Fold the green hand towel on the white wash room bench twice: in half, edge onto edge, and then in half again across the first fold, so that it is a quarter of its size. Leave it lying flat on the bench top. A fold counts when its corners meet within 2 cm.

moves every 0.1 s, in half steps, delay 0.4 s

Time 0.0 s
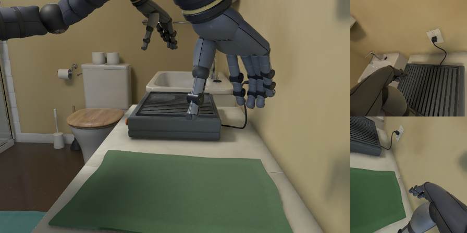C517 R516525345500600500574500567096t515488623i521606624m504606625r487607622l472604602e436445292 L487510468500600500426500433096t515512623i521394624m504394625r487393622l472396602e401491485

hold
Lm500502500
Li498500500m500519499r500511501l500502501
Li496500500m500544485r500542494l502524507
Li495500500m502554462r502563467l506554496
Lm502540457r503550448l507560468
Li498500500m502517470l505537455
Ll501510465
Lm500501494l500500486
Lm500500495r500499495l500499494
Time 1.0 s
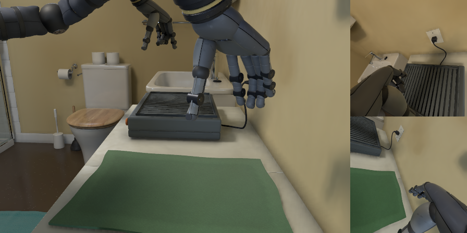C517 R516525345500600500574500567096t515488623i521606624m504606625r487607622l472604602e436445292 L487510468500600500426500433076t515512623i517395624m505448598r489451601l476439605e401491485

Rm500498500
Ri498500500m500481499r500489501l500498501 Lr500500498
Ri496500500m500456485r500458494l502476507 Lr500500499
Ri495500500m502445462r502437467l506446496
Rm502460457r503451448l507440468
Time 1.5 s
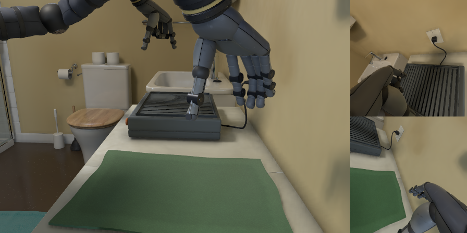C517 R516525345500600500574500567096t515488623i521606624m504606625r487607622l472604602e436445292 L487510468500600500426500433072t515512623i515394624m506457575r490460568l479461561e401491485

Ri498500500m502484470l505463455
Rm501496487l501490465
Rm500499494l500500486
Rm500500496r500500495l500501494
Rm500500497
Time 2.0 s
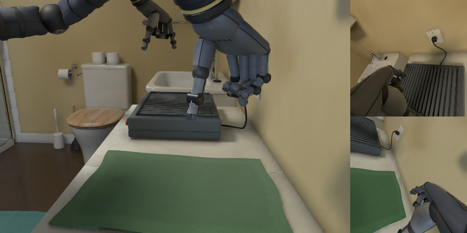C517 R516525345500600500574500567072t515488623i516604624m506545585r490540580l478541586e436445292 L487510468500600500426500433072t515512623i515394624m506457574r490460566l479461560e401491485

hold
Re506490500 Le498496502
R500502500e510482500 L500502500e498492504
Re512478500 Le498490506
Re514476500 Le498490506
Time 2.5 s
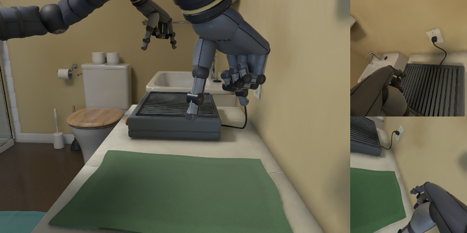C517 R516525345500600500574500567072t515488623i515606624m506544575r490540567l479539560e436445292 L487510468500600500426500433072t515512623i515394624m506457574r490460566l479461560e401491485

Re516472500 Le498488506
Re518470500 Le496486506
Re520470502 Le496484506
Re520468502 Le496484506
Re522468502 Le496484506
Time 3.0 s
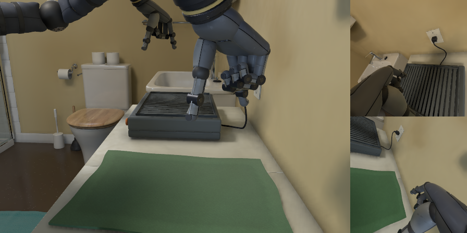C517 R516525345500600500574500567072t515488623i515606624m506543574r490540566l479539560e438441292 L487510468500600500426500433072t515512623i515394624m506457574r490460566l479461560e400489486

Re524468502 Le496482506
Re524468504 Le496482504
Re524470504 Le496482504
Re524472504 Le496482504
R500498500e522474504 Le496482502
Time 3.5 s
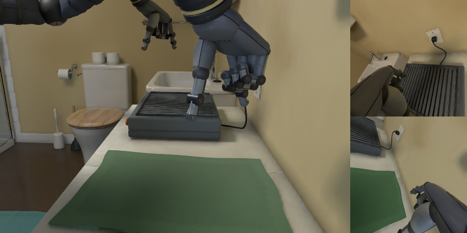C517 R516525345500600500574500567072t515488623i515606624m506543574r490540566l479539560e445431292 L487510468500600500426500433072t515512623i515394624m506457574r490460566l479461560e399483488

Re520476504 Le496484502
Re518480502 L498498500e498488502
Re514484502 Le498490500
R498498500 L500498500
Re504492502 Le500494500
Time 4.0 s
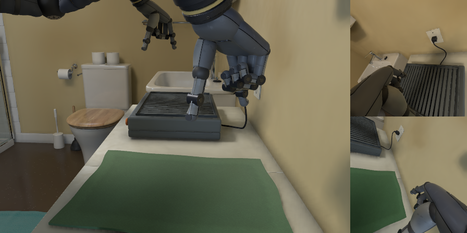C517 R516525345500600500574500567072t515488623i515606624m506543574r490540566l479539560e451424293 L487511468500600500426500433072t515512623i515394624m506457574r490460566l479461560e398479488

hold
hold
R500500500
hold
hold
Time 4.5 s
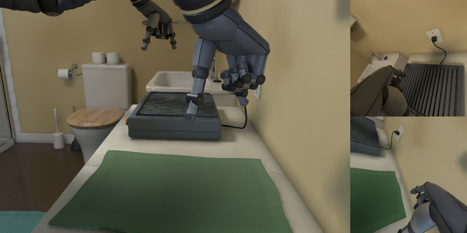C517 R516525345500600500574500567072t515488623i515606624m506543574r490540566l479539560e454421294 L487510468500600500426500433072t515512623i515394624m506457574r490460566l479461560e398477489

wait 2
R500498502
R502500506500498498500
R504500508502496496500
R506500510502494496500
R510500512502494496500e510506502
R510502514502492494500e512504504
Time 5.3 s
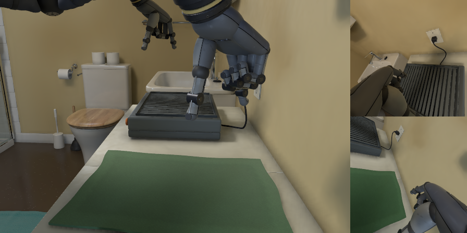C517 R516525345500600500574500567072t515488623i515606624m506543574r490540566l479539560e454421294 L487510468500600500426500433072t515512623i515394624m506457574r490460566l479461560e398477489

R512502516502492492500
R514500518502492492500
R514500518500490490500
R516502518500490490500
R520504520500490490500
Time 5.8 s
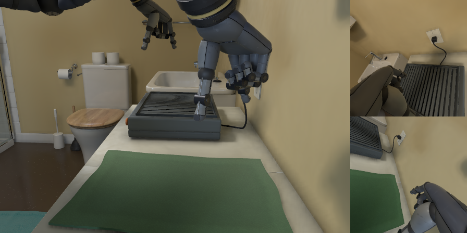C517 R519525349506600502569494572072t515488623i515606624m506543574r490540566l479539560e456423294 L487510468500600500426500433072t515512623i515394624m506457574r490460566l479461560e398477489

R520504520500490488500
R522504518500492486500
R522506516498492486500
R522506514496492488500e516518498
R520510514496492488500e516524496
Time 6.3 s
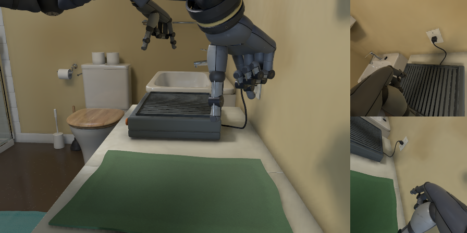C517 R524526354514599503562489578072t515488623i515606624m506543574r490540566l479539560e459427294 L487510468500600500426500433072t515512623i515394624m506457574r490460566l479461560e398477489

R522512512494492488500e516528496
R522514508490492488500e516528498
R518516508490492490500e514526498
R514516508490492492500e514526498
R512518504490492494500e512526496
